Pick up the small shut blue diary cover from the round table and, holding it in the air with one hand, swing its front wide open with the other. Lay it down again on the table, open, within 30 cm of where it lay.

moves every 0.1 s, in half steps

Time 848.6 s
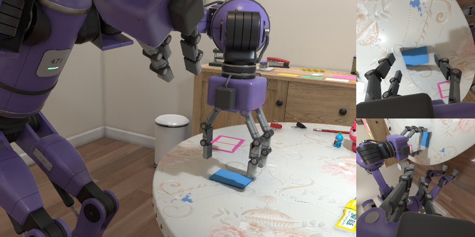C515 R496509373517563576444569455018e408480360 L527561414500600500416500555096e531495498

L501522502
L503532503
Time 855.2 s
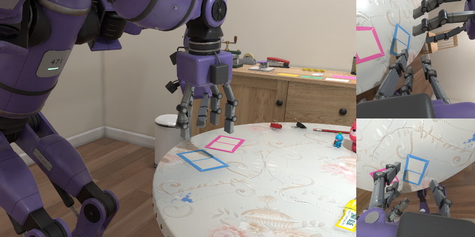C515 R514550433506599513415512449084e445474374 L507552460486550414473415455028e516486589

R501512510494502502500 L488510502504492507500e505498496
R499512508494502502500 L488512502505490509500e503508500
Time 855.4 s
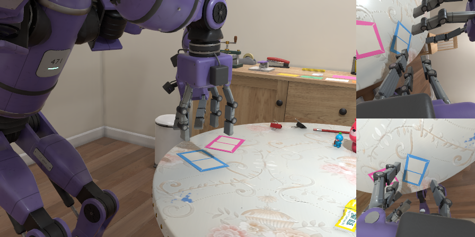C515 R514552435505599510414509449084e447474375 L505553460487550415478415453028e516485589

R499516511493504504500 L484514503505488509500
R499524517490504506500 L478522505507484512500
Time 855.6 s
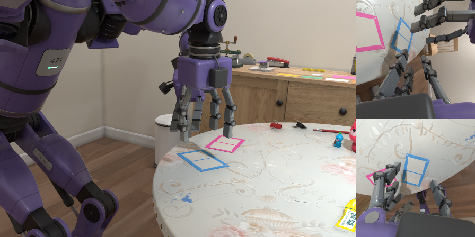C515 R514554436503600507413506450084e449474376 L503555461490552415484415450028e516488590

R501526520487506506500 L478522505507480515500
R501522517488506505500 L483516501506482513500e487566519
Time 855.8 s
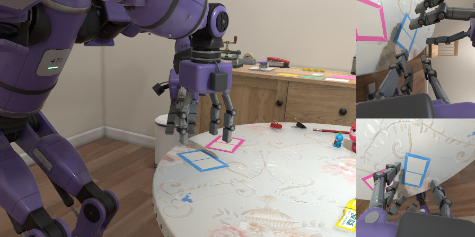C515 R514557438501600502412502452084e454475379 L501557461493554416492416447028e515494591

R499514511 L490512503504488507500e481566521
R498506504498500501500 L495506504501494504500e486536514
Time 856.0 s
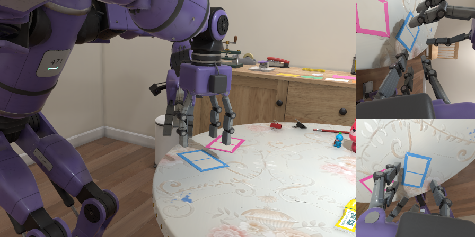C515 R514558439500600500412500453084e456475381 L500559462495554416496416446028e513501593

hold
hold
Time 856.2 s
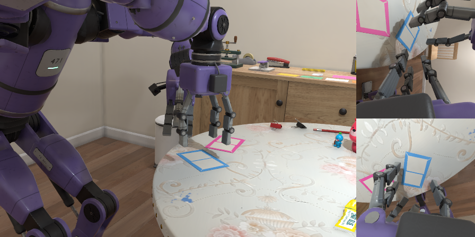C515 R514558439500600500412500453084e456475381 L500558462495554416497416446028e512502594

hold
R501518502 L505508496
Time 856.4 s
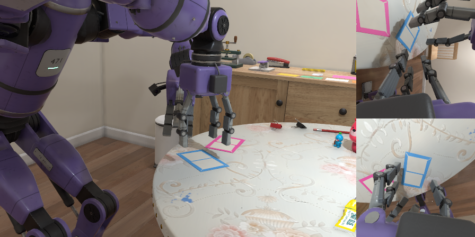C515 R514559439500600500412500453084e456475381 L500559461495554416497416446028e512502594

R503536503500502500500 L506516492
R503544500e510514505 L508520491
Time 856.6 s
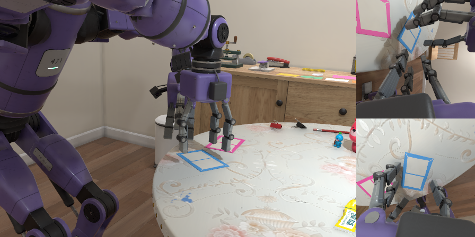C515 R514563439500600500412500453084e457477382 L501561460495554416497416446028e513504593

R503540500e511516507 L508518491
R501528502e505512503 L506512492
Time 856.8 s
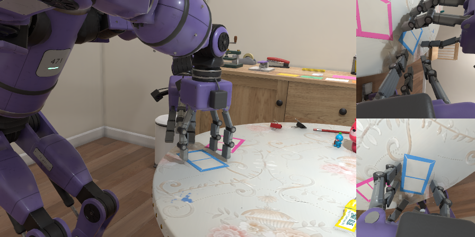C515 R514568440500600500412500453084e458479382 L502563459495554416497416446028e513507592

R498520501e503512500 L503508495
R500508500 L502506499
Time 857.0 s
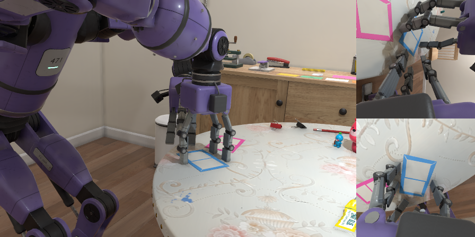C515 R514569440500600500412500453085e458480382 L502563459495554416497416446028e513508592

hold
hold
hold
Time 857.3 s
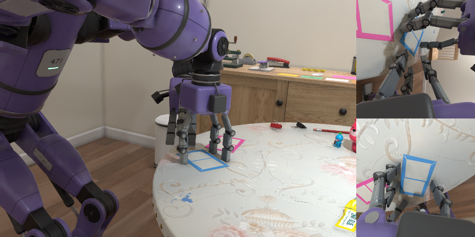C515 R514569440500600500412500453084e458480382 L502563459495554416497416446028e513508592

R500504500500500500491
hold
hold
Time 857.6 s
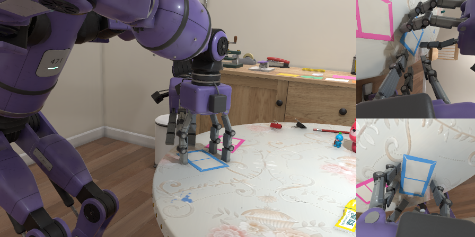C515 R514569440500600500412500453083e458480382 L502563459495554416497416446028e513508592

R500504500
L502500499
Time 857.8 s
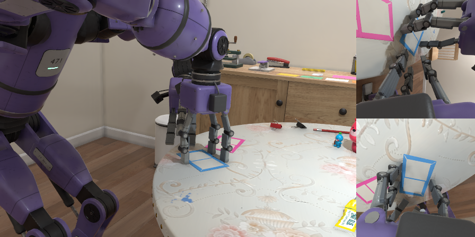C515 R514568440500600500412500453077e458480382 L502563459495554416497416446028e513508592

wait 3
R500506500500500500496
hold
hold
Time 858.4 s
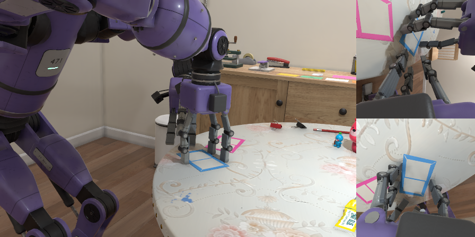C515 R514568440500600500412500453076e458480382 L502563459495554416497416446028e514508592

hold
hold
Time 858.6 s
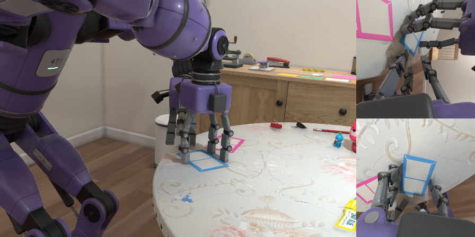C515 R514568440500600500412500453075e458480382 L502563459495554416497416446028e514508592

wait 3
R500496500
R500484500
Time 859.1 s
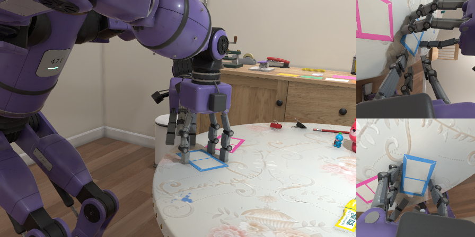C515 R514568440500600500412500453074e458480382 L502563459495554416497416446028e514508592

R500470500 L502500499
R500464500 L502500496
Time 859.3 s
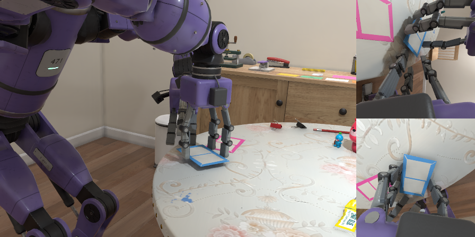C515 R514564440500600500412500453074e458478382 L502563459495554416497416446028e514508592

R500470500 L507500484
R500482500 L515500471
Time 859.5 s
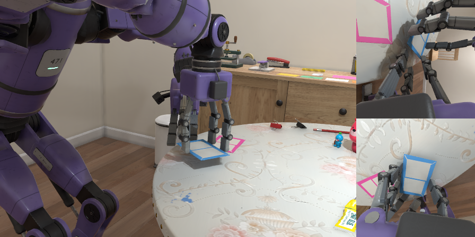C515 R514561440500600500412500453074e457477382 L503563457495554416497416446028e514509591

R500490500 L514500473
R500494500 L509500482
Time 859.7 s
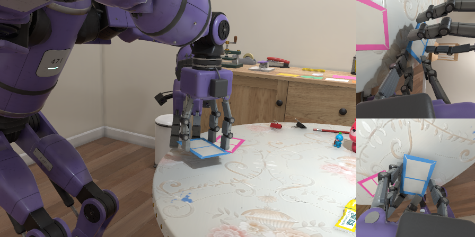C515 R514560440500600500412500453074e457476382 L505564454495554416497416446028e516512588

R500496500 L504498492
hold
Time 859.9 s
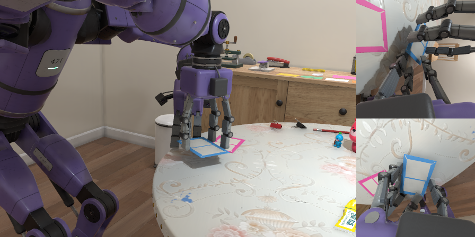C515 R514560440500600500412500453074e457476382 L505563453495554416497416446028e516512587

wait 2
R500500500500500500510
hold
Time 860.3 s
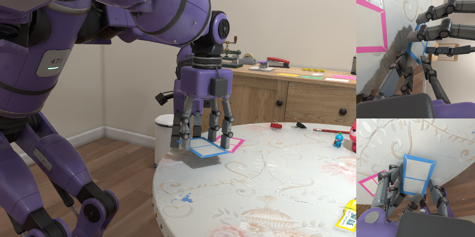C515 R514560439500600500412500453074e457476382 L505563453495554416497416446028e516512587

hold
hold
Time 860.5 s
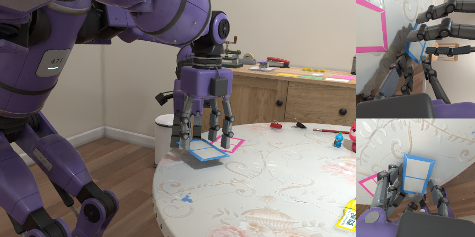C515 R514560439500600500412500453081e457476382 L505563453495554416497416446028e516512587

hold
hold
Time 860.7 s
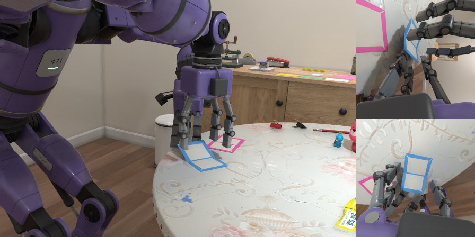C515 R514560439500600500412500453084e457476382 L505563453495554416497416446028e516512587

R500496500
R500488500
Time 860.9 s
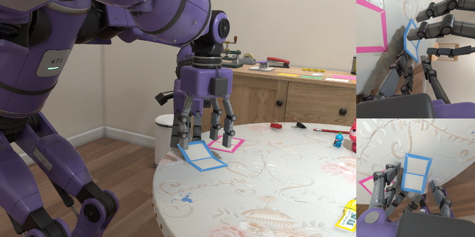C515 R514560439500600500412500453084e457476382 L505563453495554416497416446028e516512587

R499472493
R500454479
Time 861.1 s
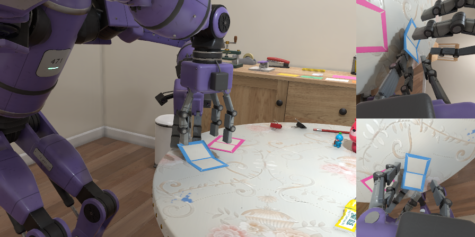C515 R514556438500600500412500453084e456474381 L505563453495554416497416446028e516512587

R500444466e475468489
R499444459
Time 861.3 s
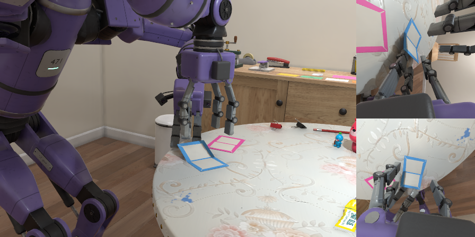C515 R514549434500600500412500453084e453471380 L505563453495554416497416446028e516512587

R500460466
R500482482
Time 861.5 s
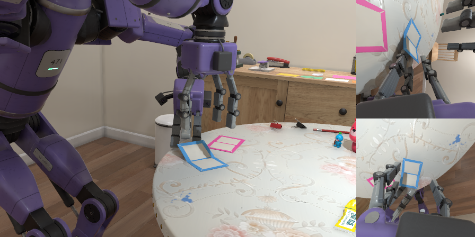C515 R514546431500600500412500453084e450469378 L505563453495554416497416446028e516512587

hold
hold
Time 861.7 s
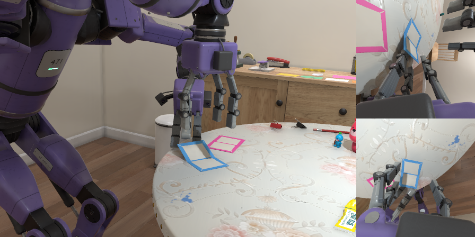C515 R514546431500600500412500453084e450469378 L505563453495554416497416446028e517512587

hold
R495492491506498498460 L502492496
